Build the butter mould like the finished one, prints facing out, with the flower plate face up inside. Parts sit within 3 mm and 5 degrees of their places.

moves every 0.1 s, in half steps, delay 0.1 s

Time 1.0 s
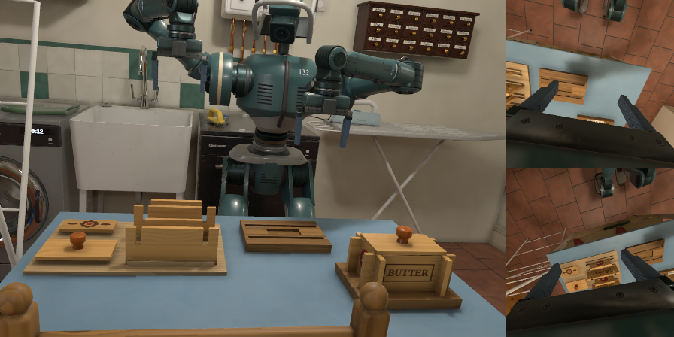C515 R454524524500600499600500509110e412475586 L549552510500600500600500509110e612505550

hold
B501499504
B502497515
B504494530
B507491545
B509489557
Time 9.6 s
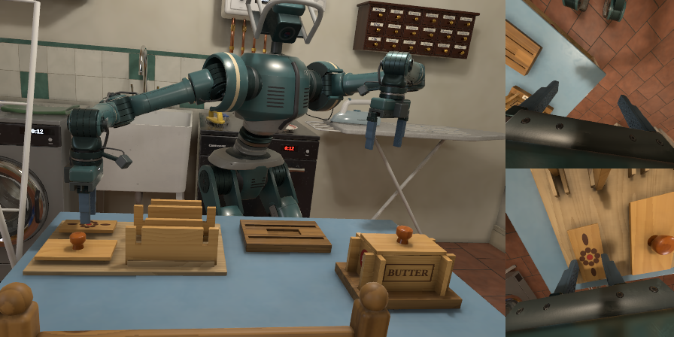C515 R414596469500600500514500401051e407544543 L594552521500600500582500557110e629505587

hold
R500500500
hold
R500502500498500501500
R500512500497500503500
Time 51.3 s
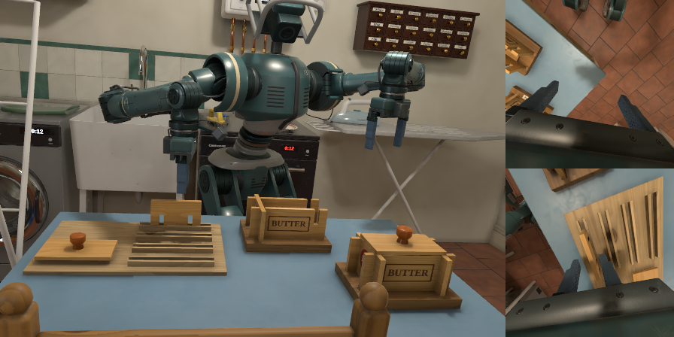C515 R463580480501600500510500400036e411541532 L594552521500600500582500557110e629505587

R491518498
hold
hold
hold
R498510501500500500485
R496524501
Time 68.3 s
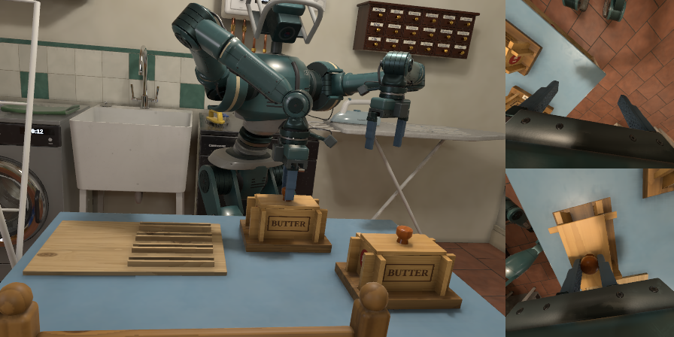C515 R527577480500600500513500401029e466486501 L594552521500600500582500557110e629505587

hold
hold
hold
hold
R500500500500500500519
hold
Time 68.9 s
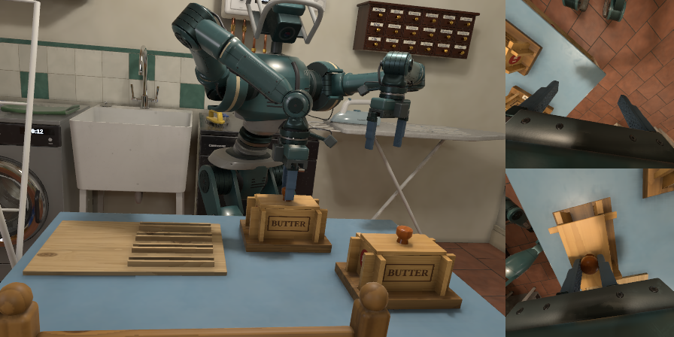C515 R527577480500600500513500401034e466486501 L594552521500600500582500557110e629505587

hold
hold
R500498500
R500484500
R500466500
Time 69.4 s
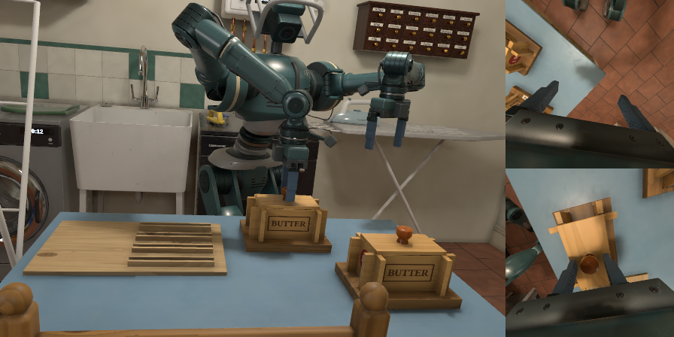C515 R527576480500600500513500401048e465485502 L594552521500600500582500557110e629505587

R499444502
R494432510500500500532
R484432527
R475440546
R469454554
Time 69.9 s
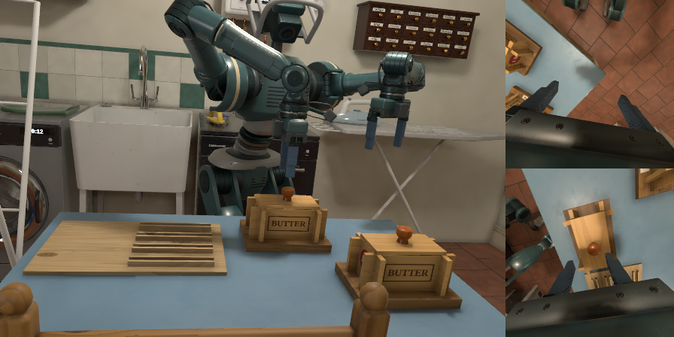C515 R524560485500600499513499401065e458478507 L594552521500600500582500557110e629505587

R469466556
R474480544
R482488527
R491494513
hold
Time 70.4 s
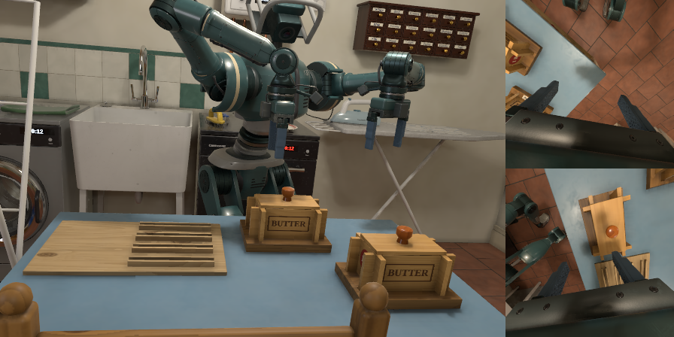C515 R519554495500600499513499401080e450476512 L594552521500600500582500557110e629505587

hold
hold
hold
hold
hold
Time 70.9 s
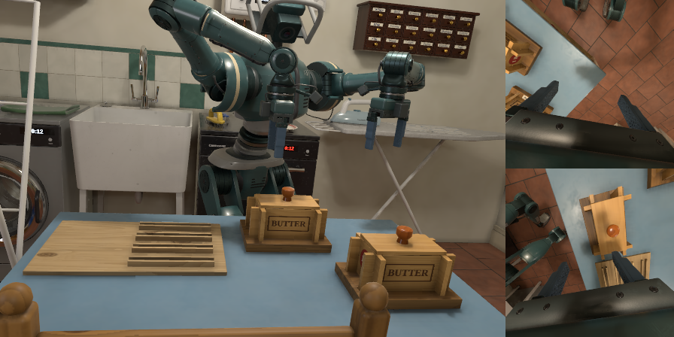C515 R519554495500600500513500401080e450476512 L594552521500600500582500557110e629505587

hold
hold
hold
hold
hold
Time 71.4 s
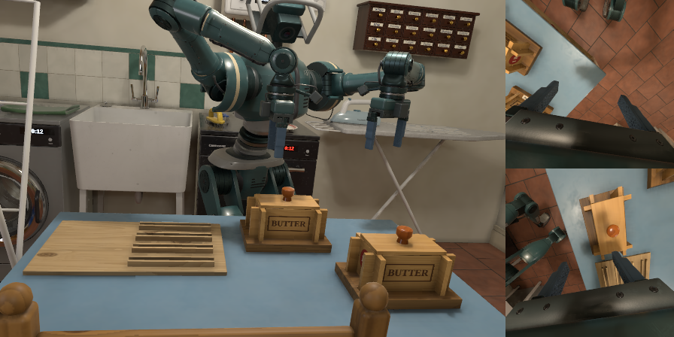C515 R519554495500600500513500401080e450476512 L594552521500600500582500557110e629505587

done
